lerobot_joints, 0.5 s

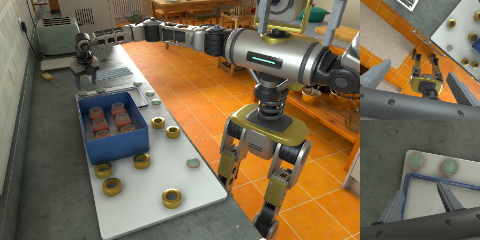R joints 89 86 -93 61 -102 80 -111, 340 -714 92, -1 -27 -96, -100 4 0, 65. L joints 163 21 -132 73 -28 108 -144, 369 163 481, 0 0 -100, 0 -100 0, 110. Torso joints 471. Base. Camera 878 343 615, -62 -56 -54, -67 74 -1
{"right_j1.pos": 88.8, "right_j2.pos": 85.8, "right_j3.pos": -93.4, "right_j4.pos": 60.7, "right_j5.pos": -102.5, "right_j6.pos": 80.2, "right_j7.pos": -111.3, "right_grip.pos": 59, "left_j1.pos": 162.8, "left_j2.pos": 20.6, "left_j3.pos": -132.2, "left_j4.pos": 72.8, "left_j5.pos": -27.9, "left_j6.pos": 108.2, "left_j7.pos": -143.9, "left_grip.pos": 100, "t1.pos": 471.3, "forward.pos": 0.0, "left.pos": 0.0, "turn_left.pos": 0.0}

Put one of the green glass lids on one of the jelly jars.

{"right_j1.pos": 91.9, "right_j2.pos": 79.8, "right_j3.pos": -107.2, "right_j4.pos": 41.9, "right_j5.pos": -94.3, "right_j6.pos": 66.3, "right_j7.pos": -128.8, "right_grip.pos": 59, "left_j1.pos": 162.9, "left_j2.pos": 20.6, "left_j3.pos": -132.2, "left_j4.pos": 72.8, "left_j5.pos": -27.9, "left_j6.pos": 108.2, "left_j7.pos": -143.9, "left_grip.pos": 100, "t1.pos": 471.4, "forward.pos": 0.0, "left.pos": 0.0, "turn_left.pos": 0.0}
